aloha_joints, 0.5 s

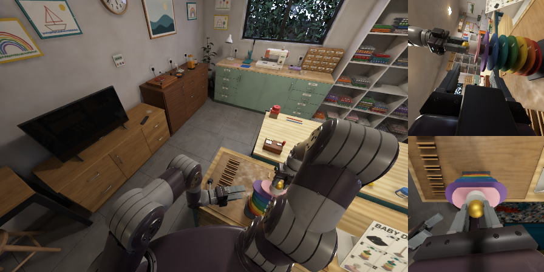R joints 45 1 27 115 0 38 160, 268 -400 352, -1 1 -100, -43 -90 -1, 35. L joints -42 40 50 91 -48 -91 -91, 279 -228 300, 1 -100 -1, -1 1 -100, 70. Torso joints 806. Base. Camera 23 -14 946, 72 -10 -69, -14 -99 0
[-0.725, 0.706, 0.869, 1.592, -0.838, -1.581, -1.582, 0.74, 0.793, 0.018, 0.471, 2.009, 0.003, 0.656, 2.786, 0.37, 0.806, 0.000, 0.000, 0.000]

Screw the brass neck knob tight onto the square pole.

[-0.724, 0.706, 0.870, 1.592, -0.839, -1.582, -1.582, 0.74, 0.789, 0.017, 0.471, 2.009, -0.004, 0.655, 2.696, 0.50, 0.806, 0.000, 0.000, 0.000]
